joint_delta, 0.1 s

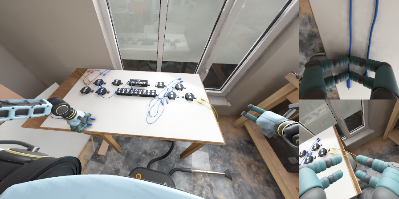R joints 114 113 -122 135 -131 45 -30, 460 -395 189, 78 0 -62, -24 -92 -30, 25, tips 19 -21 109, 19 21 109, -19 21 109, -19 -21 109. L joints 6 108 -49 116 87 -40 -161, 313 464 10, 9 0 -100, 100 -1 9, 0, tips 19 7 109, 19 -7 108, -19 -7 107, -19 7 107. Torso joints 694. Base. Head 12 50. Camera 126 15 590, 62 13 -77, 21 -98 0

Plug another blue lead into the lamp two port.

R500500500500500501500499t500500500i500500499m500500499r500500499 L499498501500495499504509t500506500i500495501m500494503r500505502 B500500500
